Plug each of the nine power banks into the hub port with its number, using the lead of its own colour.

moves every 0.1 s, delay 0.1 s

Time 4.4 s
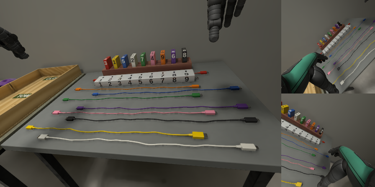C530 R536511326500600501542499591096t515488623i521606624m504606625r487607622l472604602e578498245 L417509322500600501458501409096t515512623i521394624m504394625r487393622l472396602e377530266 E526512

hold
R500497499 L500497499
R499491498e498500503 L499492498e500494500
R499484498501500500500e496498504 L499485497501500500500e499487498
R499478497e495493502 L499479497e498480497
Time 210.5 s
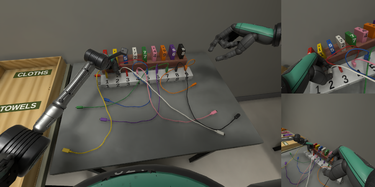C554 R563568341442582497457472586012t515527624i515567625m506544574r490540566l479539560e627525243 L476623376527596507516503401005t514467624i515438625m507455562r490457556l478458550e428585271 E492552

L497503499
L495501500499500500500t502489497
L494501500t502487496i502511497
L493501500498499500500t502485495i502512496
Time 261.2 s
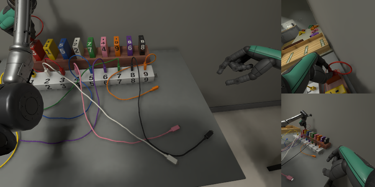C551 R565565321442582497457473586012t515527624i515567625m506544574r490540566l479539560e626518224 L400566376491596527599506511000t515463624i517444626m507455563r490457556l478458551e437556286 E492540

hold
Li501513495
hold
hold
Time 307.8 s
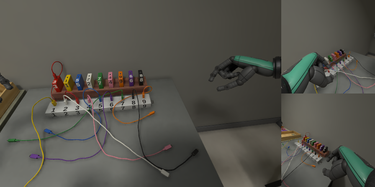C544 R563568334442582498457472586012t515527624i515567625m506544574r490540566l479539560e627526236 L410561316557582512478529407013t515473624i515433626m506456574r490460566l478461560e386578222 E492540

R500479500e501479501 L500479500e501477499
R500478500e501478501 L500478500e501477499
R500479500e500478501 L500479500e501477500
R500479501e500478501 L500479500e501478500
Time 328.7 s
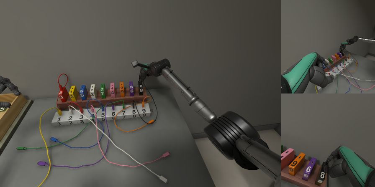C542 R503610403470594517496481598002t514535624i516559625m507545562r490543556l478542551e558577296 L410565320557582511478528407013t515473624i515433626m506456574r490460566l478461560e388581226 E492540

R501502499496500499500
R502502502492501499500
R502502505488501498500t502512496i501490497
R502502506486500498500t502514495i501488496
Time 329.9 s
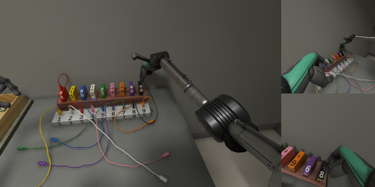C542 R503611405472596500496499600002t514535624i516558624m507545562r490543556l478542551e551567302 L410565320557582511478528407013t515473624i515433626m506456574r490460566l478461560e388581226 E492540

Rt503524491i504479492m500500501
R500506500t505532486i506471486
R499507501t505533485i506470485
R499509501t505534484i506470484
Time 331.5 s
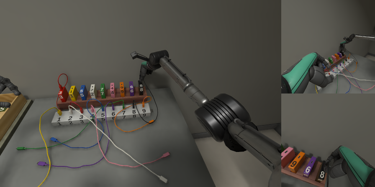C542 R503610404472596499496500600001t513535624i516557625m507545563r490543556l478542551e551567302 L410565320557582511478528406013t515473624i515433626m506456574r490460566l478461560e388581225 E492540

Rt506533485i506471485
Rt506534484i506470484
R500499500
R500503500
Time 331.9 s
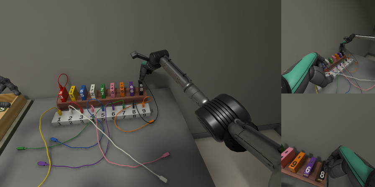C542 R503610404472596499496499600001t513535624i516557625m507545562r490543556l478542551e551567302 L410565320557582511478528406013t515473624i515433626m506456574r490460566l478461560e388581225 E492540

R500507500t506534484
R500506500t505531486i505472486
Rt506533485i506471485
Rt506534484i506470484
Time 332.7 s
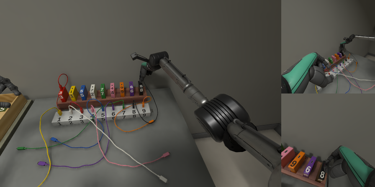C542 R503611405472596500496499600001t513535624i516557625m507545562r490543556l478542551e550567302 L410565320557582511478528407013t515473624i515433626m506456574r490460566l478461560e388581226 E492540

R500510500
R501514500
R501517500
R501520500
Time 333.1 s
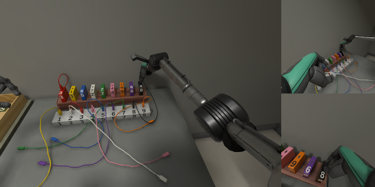C541 R503612406472596501496498600001t513536624i516557625m507545563r490543556l478542551e550567303 L410565320557582511478528407013t515473624i515433626m506456574r490460566l478461560e388581227 E492540

hold
hold
hold
R500511499
R500507500t505525489i504478489m500500502r500499502l500500501
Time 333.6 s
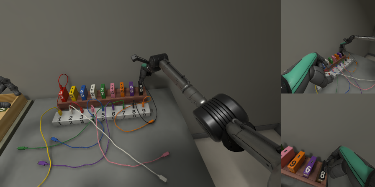C541 R503613406471596501496498600001t513535624i516557625m507545563r490543556l478542551e550567303 L410565320557582511478528407013t515473624i515433626m506456574r490460566l478461560e388581227 E492540

R500503500t503504498i501498498m500499504r500497506l501498505
R500500500t502489500i499512500m500497508r500498508
Rt501487501i497515501m499499508r500498507l501498506
R500498500t501486500i497515501m499500506
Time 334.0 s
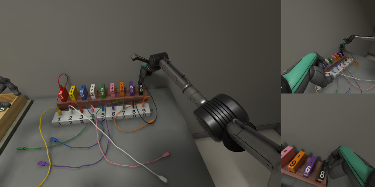C542 R503612405472596500496499600004t514533624i517560624m507543567r490541561l479540555e550567302 L410565320557582511478528406013t515473624i515433626m506456574r490460566l478461560e388581226 E492540

R501494499t500493500i499506500m500501504r500500502
R503489499i500501500r500500501l500500502
R505484500i500498500m500500501r500500501l500500501
R506479500t500501500
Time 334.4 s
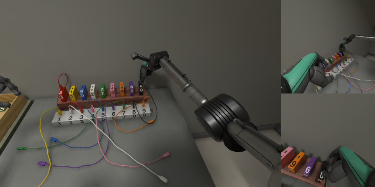C542 R504610405472596500496499600022t515520624i515573625m507543574r490540566l479539559e551566302 L410565320557582511478528407013t515473624i515433626m506456574r490460566l478461560e388581226 E492540

R506480500t500502500i500499500
R505486500
R502492500
hold
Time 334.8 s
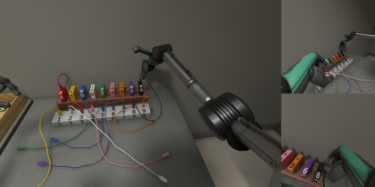C542 R506603405472596500496499600020t515522624i515572625m506543574r490540566l479539560e553566302 L410565320557582511478528407013t515473624i515433626m506456574r490460566l478461560e388581226 E492540

hold
hold
hold
E504504
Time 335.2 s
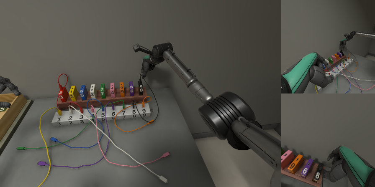C542 R506602405472596500496499600020t515522624i515572625m506543574r490540566l479539560e553566303 L410565320557582511478528406013t515473624i515433626m506456574r490460566l478461560e388581226 E492540

E518518
E532532
E535535
hold
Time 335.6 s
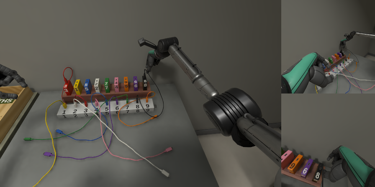C545 R515601405472596501501499600020t515522624i515572625m506543574r490540566l479539560e557564300 L415564325557582508473528408013t515473624i515433626m506456574r490460566l478461560e388580232 E495543

hold
hold
hold
hold
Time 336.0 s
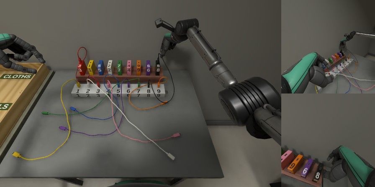C550 R530599404472596503510499600020t515522624i515572625m506543574r490540566l479539560e563563296 L423562333558582503465528410013t515473624i515433626m506456574r490460566l478461560e389578243 E500548

hold
hold
hold
hold
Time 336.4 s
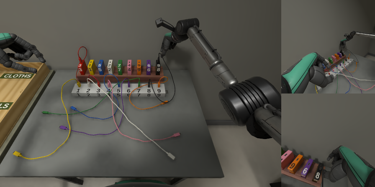C550 R530599404472596503510499600020t515522624i515572625m506543574r490540566l479539560e563563296 L424562333558582503465528410013t515473624i515433626m506456574r490460566l478461560e389578243 E500548

hold
R502492500
R504482498t500504500i500496500
R508469491500499501500
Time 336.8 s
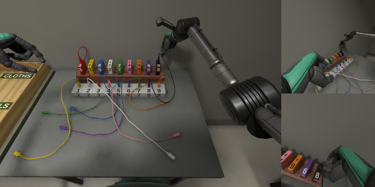C550 R531596404472596504510499600019t515523624i515571625m506543574r490540566l479539560e564562296 L424562333558582503465528410013t515473624i515433626m506456574r490460566l478461560e389578243 E500548

R512462481501498501500i500495500e526505493
R514467466501497502500
R513478453501496503500t501513497i502486496m500500498r500500498l500500498
R513487446501495503500t500501500i500498500m500501500r499500500l500501500
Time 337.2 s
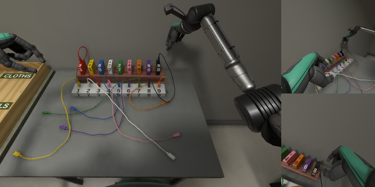C550 R535584394470595505507498600013t515526624i515567625m506543574r490540566l479539559e573565293 L423562333558582503465528410013t515473624i515433626m506456574r490460566l478461560e389578243 E500548

R514490445502495503500t501510497i501489497m500500499r500500499l500500499
R517491446502494504500t500494502i499507502m500500501r500500501l500500501
R520491447502492505500m500500501
R526490450503491506500i499508502
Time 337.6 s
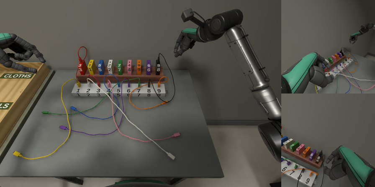C550 R542579370465593506499493600009t515530624i516564625m506543574r490540566l478539559e591577274 L424562333558582503465528410013t515473624i515433626m506456574r490460566l478461560e389578243 E500548

R531490452503490506500
R536490456504489507500
R539490459504489508500
R541489461505489508500
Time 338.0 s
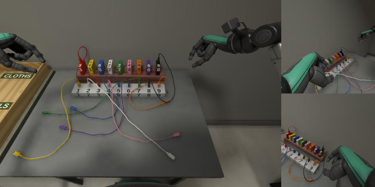C550 R553576353457590507488486598013t515527625i515566625m506544574r490540566l478539559e601579260 L423562333558582503465528411013t515473624i515433626m506456574r490460566l478461560e389578243 E500548

R542489463505488508500
R542490464505488508500e506505466
R540490467505489507500e500507473
R532492474504491506500
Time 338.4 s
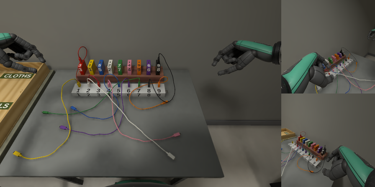C550 R571570336446584507473475593013t515527625i515566625m506544574r490540566l478539559e607581239 L423562333558582503465528410013t515473624i515433626m506456574r490460566l478461560e389578243 E500548

R522494483502493504500
R511498492
hold
hold
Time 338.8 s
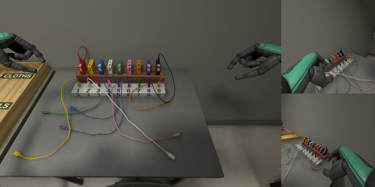C550 R577569331442582505469472591013t515527625i515566625m506544574r490540566l478539559e607582237 L423562333558582503465528410013t515473624i515433626m506456574r490460566l478461560e389578243 E500548

R500500500
hold
B500505500
B500514500
B499525500
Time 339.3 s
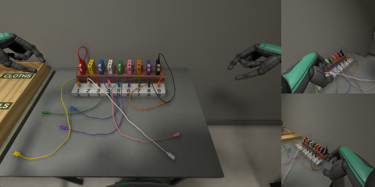C550 R577569331442582505469473591013t515527625i515566625m506544574r490540566l478539559e606582237 L423562333558582503465528410013t515473624i515433626m506456574r490460566l478461560e388578243 E500548

B499535500
B499543500
B499549500
B499553500
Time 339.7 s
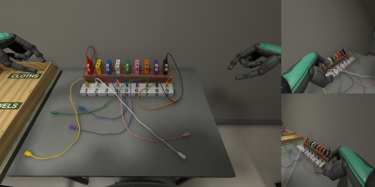C550 R577569331442582505469473591013t515527625i515566625m506544574r490540566l478539559e606582237 L423562333557582503465528410013t515473624i515433626m506456574r490460566l478461560e389578243 E500548

B499555500
B499556501
B499554501
B499550500
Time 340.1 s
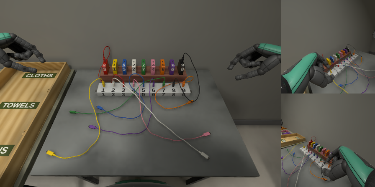C550 R577569331442582505469473591013t515527625i515566625m506544574r490540566l478539559e604582237 L423562333558582503465528410013t515473624i515433626m506456574r490460566l478461560e386578243 E500548

B499544500
B499536500
B499527500
B500516500
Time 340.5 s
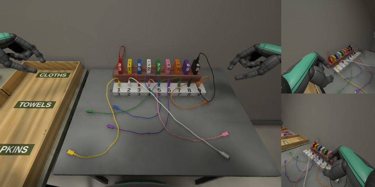C550 R577569331443582505468473591013t515527625i515566625m506544574r490540566l478539559e607582237 L424562333558581503465528410013t515473624i515433626m506456574r490460566l478461560e389578243 E500548

B500507500
hold
hold
hold
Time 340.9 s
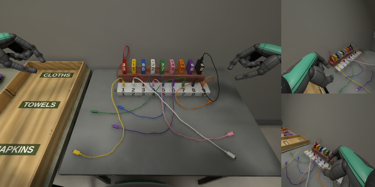C550 R577569331442582505469473591013t515527625i515566625m506544574r490540566l478539559e607582237 L423562333558582503465528410013t515473624i515433626m506456574r490460566l478461560e389578243 E500548

hold
hold
hold
hold
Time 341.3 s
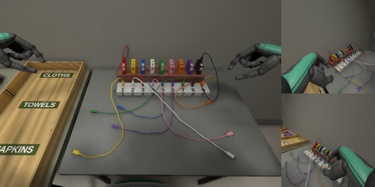C550 R577569331443582505469473591013t515527625i515566625m506544574r490540566l478539559e607582237 L424562333558582503465528410013t515473624i515433626m506456574r490460566l478461560e389578243 E500548

hold
hold
R500500499t500502500i500499500
R500505497499503496500t500504499i500497499
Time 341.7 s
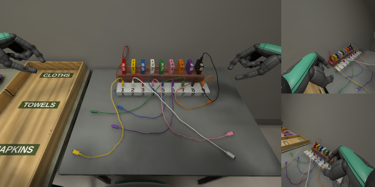C550 R577569331442582505469473591013t515527625i515566625m506544574r490540566l478539559e607582237 L423562333558582503465528410013t515473624i515433626m506456574r490460566l478461560e389578243 E500548

R501510495497506492500t500512497i501490497m500500498r500500499l501500499
R501515495496508488500t500504499i500497499m499500500r500501500l501500500
R502518495495509486500t501509498i501492498m500500498r500500498l500500499
R502520496495510485500t501514495i502487495m500500497r500500497l500500497
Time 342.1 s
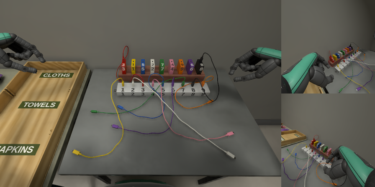C550 R578573330451587505473479594001t515535623i516559624m506544573r490540565l479539559e608581234 L423562333558582503465528410013t515473624i515433626m506456574r490460566l478461560e389578243 E500548

R501520497495511485500t502517494i503484494r500500497
R501520497495511485500t499490503i498509503m500500502r500500502l500500502
R502520497495510485500i498511504m500500502r500500502l500500502
R502520495495510485500m500500502r500500502
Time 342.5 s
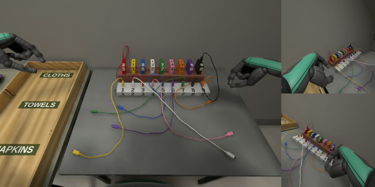C550 R579583328474596504486492599000t516538622i516557623m506544572r490540564l479539558e611577229 L424562333558582503465528410013t515473624i515433626m506456574r490460566l478461560e389578243 E500548

R502520493495510485500m500500502r500500501l500500501
R502520491495511485500
R502520491495511485500m500500501
R501521491495510485500
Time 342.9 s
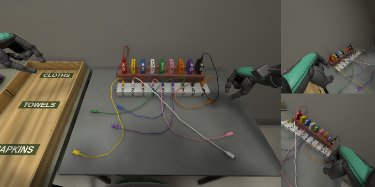C550 R581592325495600499501501600008t515530624i515563625m506544575r490540566l478539559e613574228 L423562333558582503465528410013t515473624i515433626m506456574r490460566l478461560e389578243 E500548

R501521491495510485500
R502521491495510485500
R503521491495511485500
R503521491495511485500
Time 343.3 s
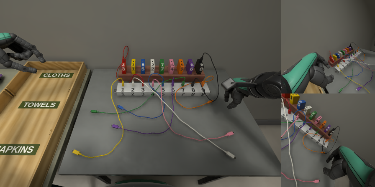C550 R582599322512599491515507599008t515530625i515563625m506544575r490540566l478539560e615572230 L424562333558582503465528410013t515473624i515433626m506456574r490460566l478461560e389578243 E500548

R503521491495510485500
R502521492495510485500
R502521492495510485500
R502522490495511485500
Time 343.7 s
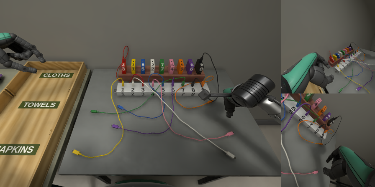C550 R584608318531593481531509595008t515530625i515563625m506544575r490540566l478539560e613574236 L424562333558582503465528410013t515473624i515433626m506456574r490460566l478461560e389578243 E500548

R502522487495510485500
R502521483495510485500
R501521481495509486500e472529492
R502525475495510486500e450546471
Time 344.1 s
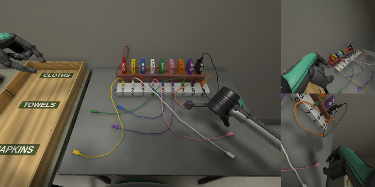C550 R585617312546583468547508588008t515530625i515563625m506544575r490540566l478539560e608580241 L424562333558582503465528410013t515473624i515433626m506456574r490460566l478461560e389578243 E500548

R502528467495510486500e445544460
R503530461495510486500e458527461
R503530461495508487500e472514467
R503526470497506490500e479508475
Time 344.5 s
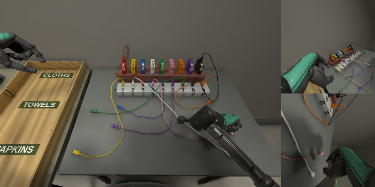C550 R586627299555571455560504580008t515530625i515563625m506544575r490540566l478539560e589595228 L424562333558582503465528410013t515473624i515433626m506456574r490460566l478461560e389578243 E500548

R501519482498504494500e482506483
R501510492499502497500e485505490
R500504497e489503494
hold
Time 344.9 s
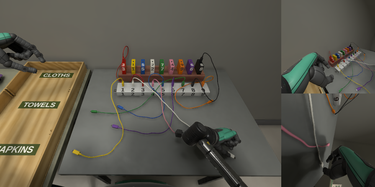C550 R587636290558563449566500575008t515530625i515563625m506544575r490540566l478539560e581598220 L423562333558582503465528410013t515473624i515433626m506456574r490460566l478461560e389578243 E500548

hold
hold
R501505500e495502499
R500510500e491503497
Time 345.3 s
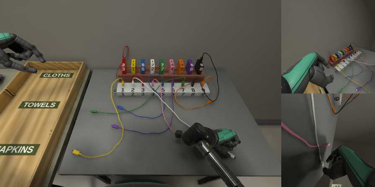C550 R587636290559563449566500575008t515530625i515563625m506544575r490540566l478539560e580598219 L423562333558582503465528410013t515473624i515433626m506456574r490460566l478461560e389578243 E500548

R500512500e489503496
R500511500e490502497
R500507500
hold
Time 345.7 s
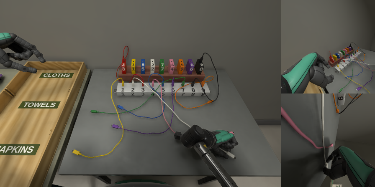C550 R587640290559563449566500575008t514530624i515563625m506544575r490540566l478539560e576599218 L424562333558582503465528411013t515473624i515433626m506456574r490460566l478461560e389578243 E500548

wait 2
Rt501505500i501495500
hold
Rt501506500i501495500
Rt501505500i501493500
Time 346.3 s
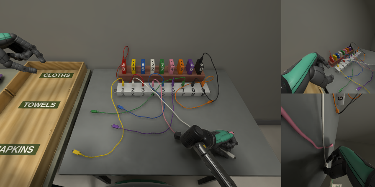C550 R587640290559563449566499575004t515534625i515562626m506544575r490540566l478539560e576600218 L424562333558582503465528410013t515473624i515433626m506456574r490460566l478461560e389578243 E500548

Rt500505500i501492500
Rt501504499i501494498
Rt501508497i502490496m500500497r500500498l501500498
Rt501512495i502487494r500500497
